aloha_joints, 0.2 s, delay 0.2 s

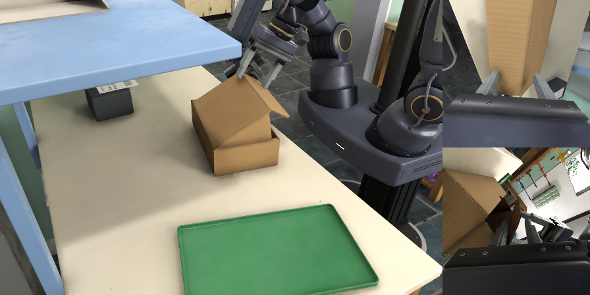R joints -17 37 -42 121 83 98 -126, 396 -75 126, 14 99 0, -84 12 53, 34. L joints -58 23 -12 106 -37 48 -31, 418 -38 150, 49 -7 -87, 86 -12 49, 70. Torso joints 368. Base. Camera 830 719 542, -32 -75 -58, -92 40 -1
[-1.017, 0.406, -0.213, 1.848, -0.650, 0.829, -0.542, 0.64, -0.298, 0.645, -0.732, 2.118, 1.453, 1.704, -2.193, 0.31, 0.368, 0.000, 0.000, 0.000]

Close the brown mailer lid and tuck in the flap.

[-1.017, 0.406, -0.214, 1.848, -0.652, 0.827, -0.540, 0.64, -0.194, 0.619, -0.760, 2.080, 1.342, 1.768, -2.197, 0.31, 0.368, 0.000, 0.000, 0.000]
